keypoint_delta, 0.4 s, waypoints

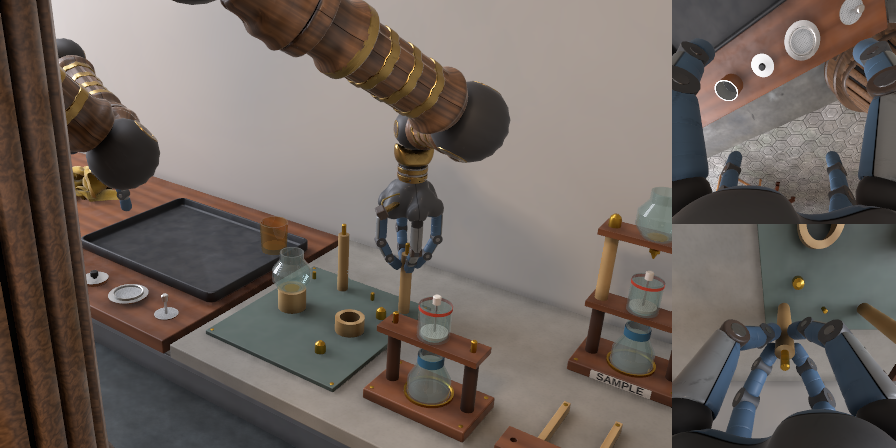R 160 700 1390, 0 100 0, -16 0 99, 21, tips 0 -19 180, 20 0 180, 0 22 180, -21 0 180. L -521 597 1458, 0 100 0, 94 0 -35, 195, tips 0 110 179, 110 0 179, 0 -110 179, -110 0 179. Base. Camera 1592, 1 41 91, 100 -2 0

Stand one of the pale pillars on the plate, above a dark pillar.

R501500499496500519502500483t500525484i465500476m500465476r533500477 L500500499500499501500500501 B499500500
